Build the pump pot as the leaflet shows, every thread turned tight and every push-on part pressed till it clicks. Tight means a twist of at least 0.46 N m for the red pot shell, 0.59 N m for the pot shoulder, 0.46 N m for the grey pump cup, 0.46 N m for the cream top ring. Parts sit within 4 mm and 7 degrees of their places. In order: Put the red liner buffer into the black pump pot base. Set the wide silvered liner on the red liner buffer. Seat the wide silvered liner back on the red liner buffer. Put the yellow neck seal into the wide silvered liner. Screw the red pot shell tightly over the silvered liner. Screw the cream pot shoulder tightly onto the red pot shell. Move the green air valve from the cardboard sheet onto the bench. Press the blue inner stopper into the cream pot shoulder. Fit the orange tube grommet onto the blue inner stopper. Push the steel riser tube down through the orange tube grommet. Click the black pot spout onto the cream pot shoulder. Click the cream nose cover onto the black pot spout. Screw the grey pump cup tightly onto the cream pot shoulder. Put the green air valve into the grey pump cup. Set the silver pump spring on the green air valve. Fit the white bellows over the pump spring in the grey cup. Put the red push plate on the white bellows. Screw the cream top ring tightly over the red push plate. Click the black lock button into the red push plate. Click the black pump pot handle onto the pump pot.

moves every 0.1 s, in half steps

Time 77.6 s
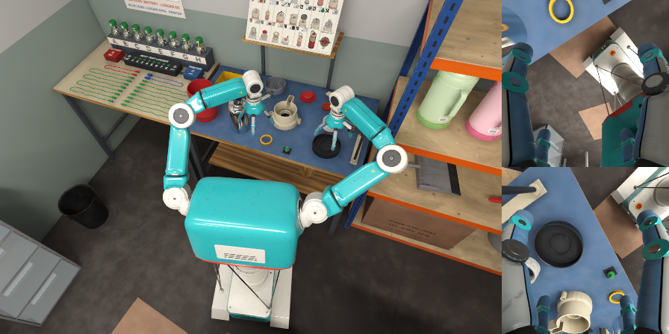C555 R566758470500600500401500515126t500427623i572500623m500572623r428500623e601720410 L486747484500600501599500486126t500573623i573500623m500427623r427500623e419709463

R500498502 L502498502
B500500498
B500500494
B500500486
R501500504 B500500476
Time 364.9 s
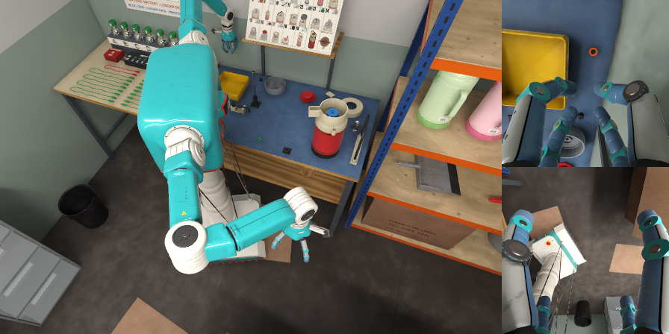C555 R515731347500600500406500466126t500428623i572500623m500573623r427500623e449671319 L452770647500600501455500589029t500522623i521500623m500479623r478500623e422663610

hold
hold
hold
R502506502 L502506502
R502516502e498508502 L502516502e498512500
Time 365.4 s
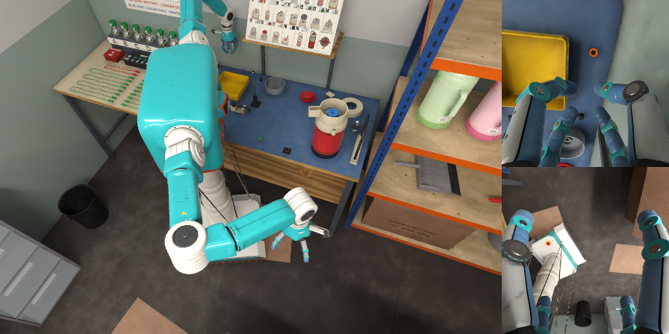C555 R515732346500600500406500467126t500428623i572500623m500573623r427500623e449671319 L452771647500600501455500589029t500522623i521500623m500479623r478500623e422664610

R504530503e498522502 L502532502e498526498
R504542503e500534502 L504544503e500538498
R504552501e498540500 L504554503e504544501
R502556502e500542500 L504556503e506546501
R502548502e500538500 L502550502e502540500
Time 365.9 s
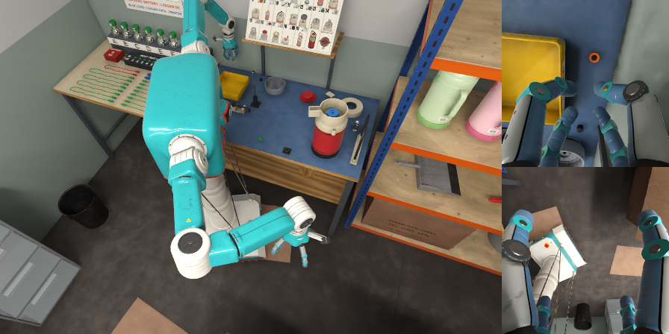C555 R515745346500600500406500467126t500428623i572500623m500573623r427500623e449681319 L452784648500600500454500589029t500522623i521500623m500479623r478500623e423675610

R502542502e500532502 L500544500e502536498
R502544502e500532502 L504544501e502536498
R504542503e500532502 L500544502e502538498
R504542503e500532502 L504544503e502538498
R504542503e500532502 L502544502e502538498
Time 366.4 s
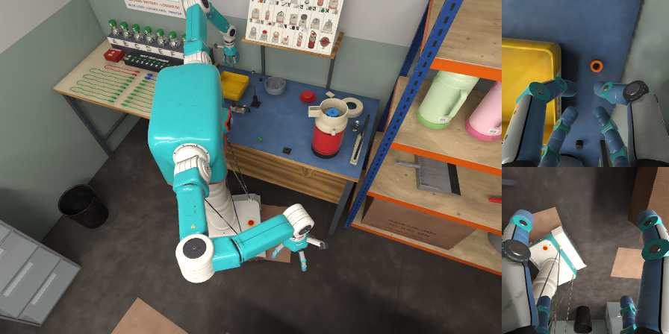C555 R515756347500600500406500467126t500428623i572500623m500573623r427500623e449692319 L452795647500600500455500589029t500522623i521500623m500479623r478500623e424686610

R502542502e498530502 L502544500e502536498
R502534500e497524504 L502536500e503530496
R502520500e497514504 L502522502e503518496
hold
hold
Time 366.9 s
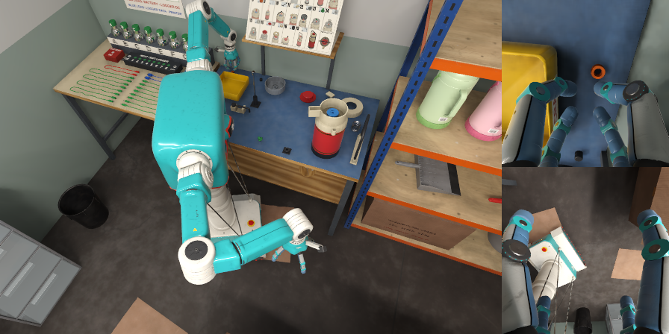C555 R515761346500600500406500467126t500428623i572500623m500573623r427500623e449698320 L452800648500600500454500589029t500522623i521500623m500479623r478500623e425692610

R502504502
hold
hold
L498522512500504502500
L494540523500510500500
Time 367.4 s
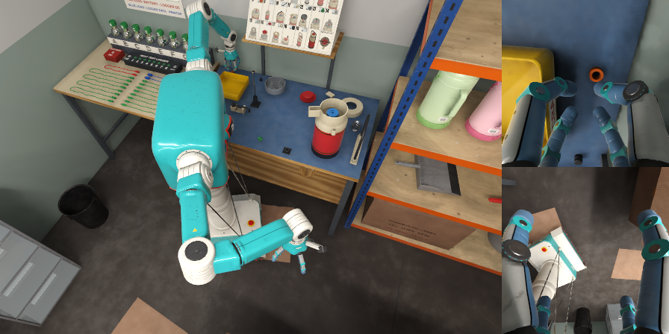C555 R515761346500600500406500467126t500428623i572500623m500573623r427500623e449698320 L452803649500600500456500590029t500522623i521500623m500479623r478500623e425694610

L493546525498510500500
L494538523500508500500
L497524514
L499510506500502500500
hold
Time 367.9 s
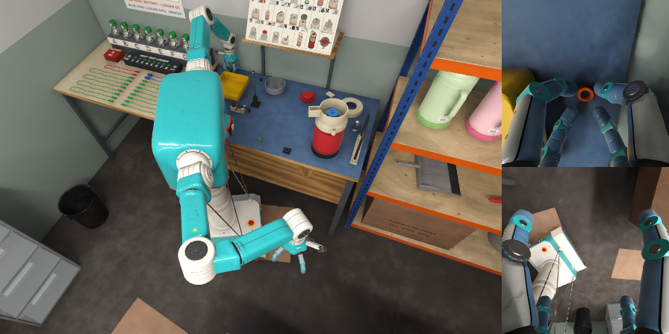C555 R515761346500600500406500467126t500428623i572500623m500573623r427500623e449698320 L450809653500600500461500592029t500522623i521500623m500479623r478500623e426702612

hold
hold
hold
L504504501
hold
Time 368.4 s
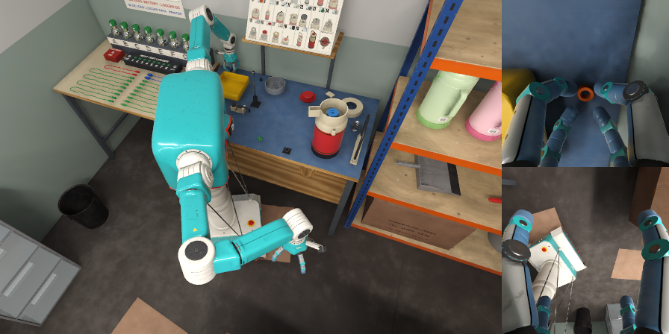C555 R515761346500600500406500467126t500428623i572500623m500573623r427500623e449698320 L450809653500600500461500592029t500522623i521500623m500479623r478500623e426701612

hold
hold
hold
hold
L500506502
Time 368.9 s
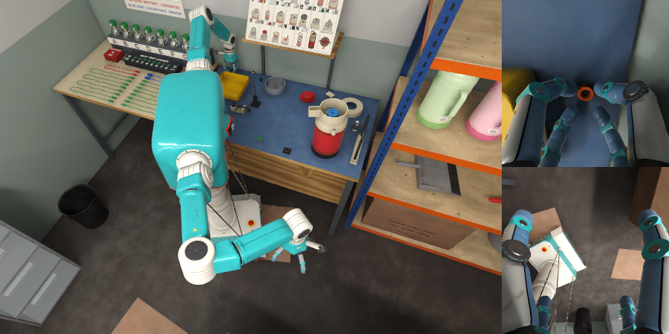C555 R515761346500600500406500467126t500428623i572500623m500573623r427500623e449698320 L451809653500600500461500592029t500522623i521500623m500479623r478500623e426702612

L500508502
L502510502
L502512502
L502512502
L502510502
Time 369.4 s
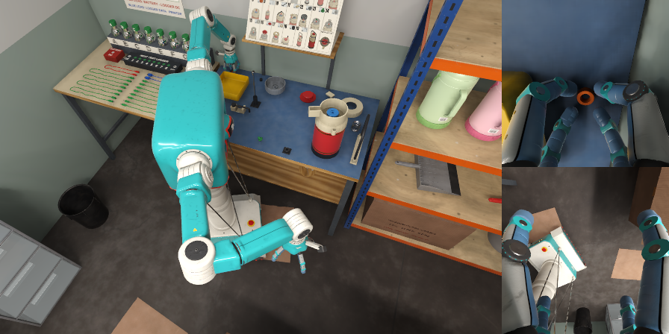C555 R515761346500600500406500467126t500428623i572500623m500573623r427500623e449698320 L450811653500600500461500592029t500522623i521500623m500479623r478500623e426703612

L502510502
L502512502
L502512500
L502510500
L502510500
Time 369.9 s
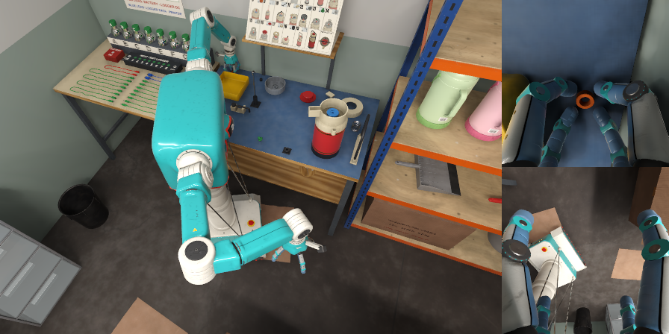C555 R515761346500600500406500467126t500428623i572500623m500573623r427500623e449698320 L450812653500600500461500592029t500522623i521500623m500479623r479500623e426704613

hold
L502504502i501500501m500499501
Lt500500501
Lr500500501
hold
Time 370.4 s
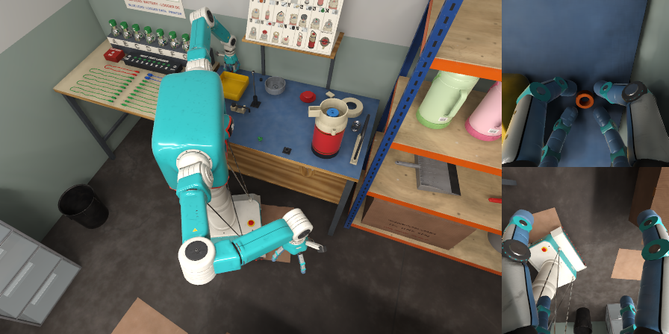C555 R515761346500600500406500467126t500428623i572500623m500573623r427500623e449698320 L450812653500600500461500592029t500521624i522500623m500479623r478500623e426704613

hold
hold
L502506500t500494500i494500500m500505500r506500500
hold
Lt500494500i494500500m500506500r506500500
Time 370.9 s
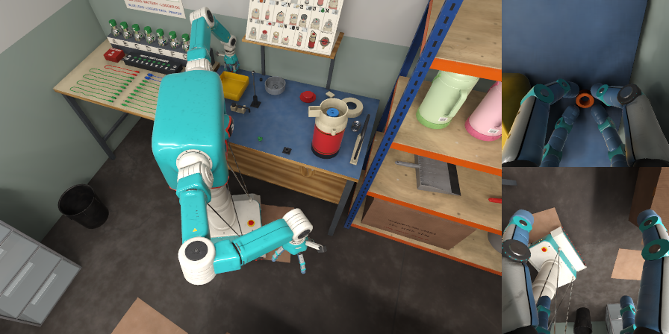C555 R515761346500600500406500467126t500428623i572500623m500573623r427500623e449698320 L451812653500600500461500592021t500516624i518500624m500482624r482500624e426704613

Lt500494500i494500500m500506500r506500500
L502508500t500494500i494500500m500506500r506500500
Li496500499m500504499r506500499
Lt500496497i495500497m500505497r505500497
L502508502t500493495i490500494m500510494r510500494
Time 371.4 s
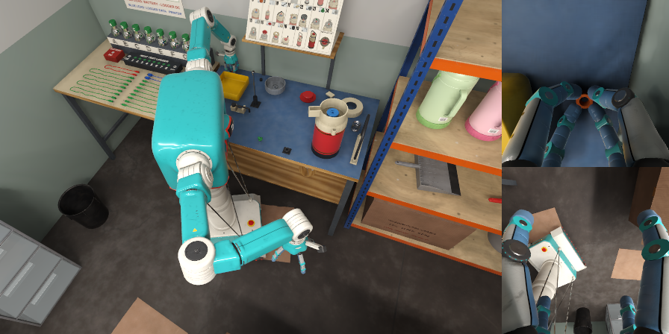C555 R515761346500600500406500467126t500428623i572500623m500573623r427500623e449698320 L451812653500600500461500592014t500513624i515500624m500485624r486500624e426704613

Li490500495m500510495
hold
Lr508500496
hold
hold
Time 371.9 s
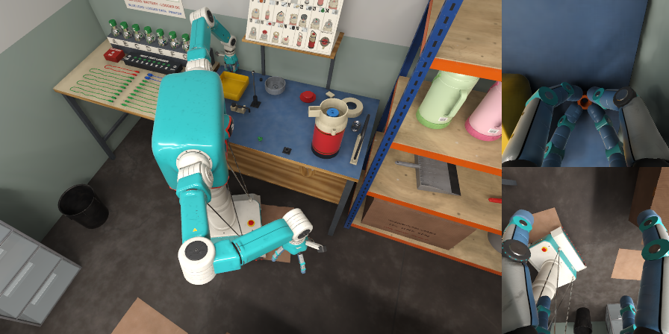C555 R515761346500600500406500467126t500428623i572500623m500573623r427500623e449698320 L450812653500600500461500592012t500512623i513500623m500486623r487500623e426704613

L502494500
L502486500
hold
hold
L502504502
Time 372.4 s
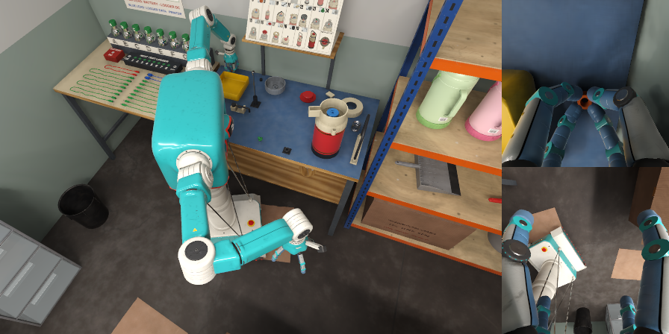C555 R515761346500600500406500467126t500428623i572500623m500573623r427500623e449698320 L450810653500600500461500592012t500512623i513500623m500486623r487500623e426702612

hold
L502502500
R502494502e498488502 L502496500e498488500
R502480502e498476500 L502482502e496476499
R502466502e498466500 L502468502e494464499
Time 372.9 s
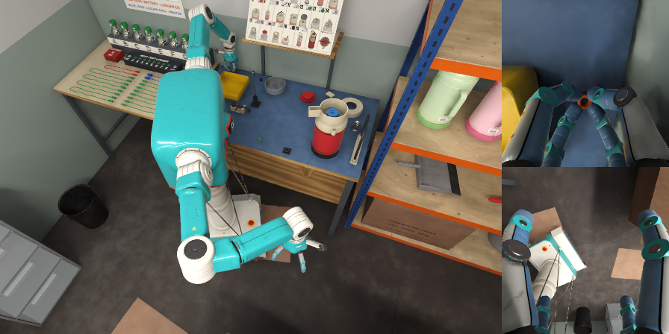C555 R515758346500600500406500467126t500428623i572500623m500573623r427500623e449696320 L451806653500600500461500592012t500512623i513500623m500486623r487500623e426700612

R502456500e498460500 L500458502e494454499
R502450502e498456500 L502452500e494448497
R504452503e498454500 L504454503e496450499
R504456503e498456500 L502460502e496454499
R504460501e498458500 L502462502e496456499
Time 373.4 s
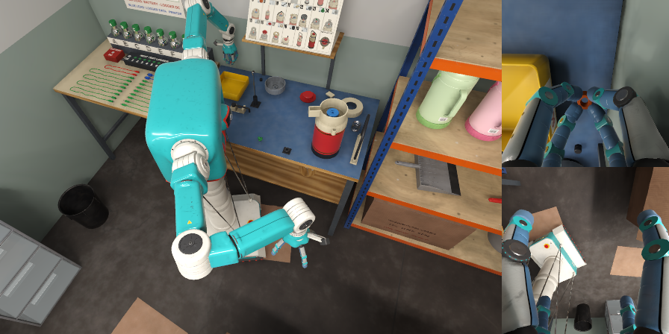C555 R515744347500600500406500466126t500428623i572500623m500573623r427500623e448685320 L450793653500600500461500592012t500512623i513500623m500486623r487500623e424688612

R502464500e498460500 L502466500e498458500
R502464502e498460500 L502466500e498458500
R502462502e498460500 L502464502e498456500
R502460502e498456500 L502462502e496456499
R502466502e500458500 L504466501e496460499
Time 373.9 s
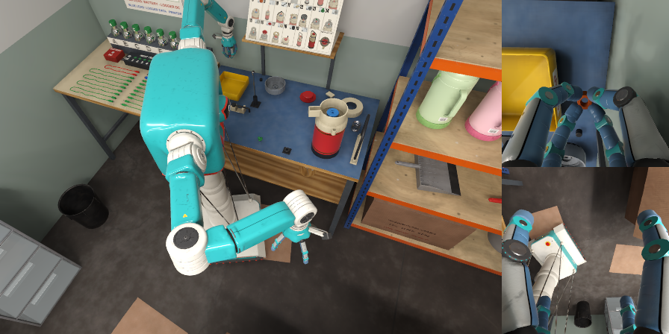C555 R515733346500600500406500467126t500428623i572500623m500573623r427500623e448675319 L451782653500600500461500592012t500512623i513500623m500486623r487500623e424677612

R504476503e500466500 L500478502e498470502
hold
hold
hold
hold
